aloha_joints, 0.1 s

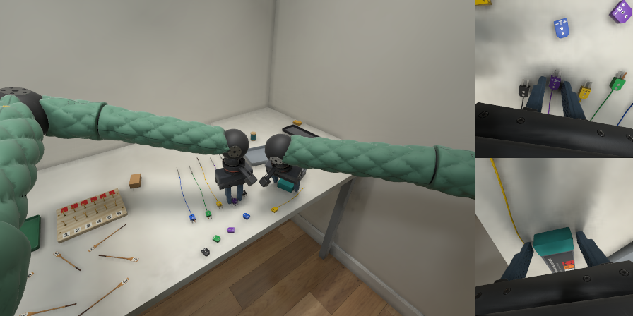R joints 88 19 -98 101 61 -87 102, 793 73 801, 41 -13 -91, 30 95 0, 72. L joints 98 53 -110 119 88 -76 108, 667 226 795, 0 0 -100, -67 74 0, 27. Torso joints 544. Camera 148 33 1322, 79 28 -55, 33 -94 0
[1.716, 0.917, -1.916, 2.077, 1.530, -1.327, 1.886, 0.24, 1.530, 0.338, -1.703, 1.760, 1.061, -1.513, 1.778, 0.65, 0.544]

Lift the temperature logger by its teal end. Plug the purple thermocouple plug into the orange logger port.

[1.716, 0.918, -1.917, 2.080, 1.521, -1.325, 1.890, 0.24, 1.529, 0.338, -1.704, 1.760, 1.059, -1.511, 1.778, 0.65, 0.544]
